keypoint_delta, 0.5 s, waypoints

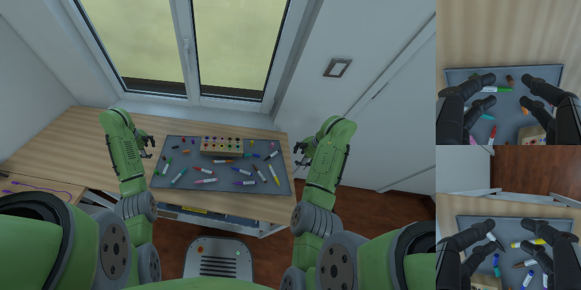R 394 604 386, 1 98 21, -7 21 -98, 34, tips 18 -25 146, 18 25 147, -18 25 147, -18 -25 147. L -345 603 427, 1 98 21, 7 -21 98, 34, tips 18 25 147, 18 -25 147, -18 -25 147, -18 25 147. Base. Camera 750, 0 80 60, 100 0 0

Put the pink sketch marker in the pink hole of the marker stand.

R500513500501499504500500495t500499500i500500500m500500500r500500500 L678547466479512470495496459i500500500m500500500r500500500 B500500500
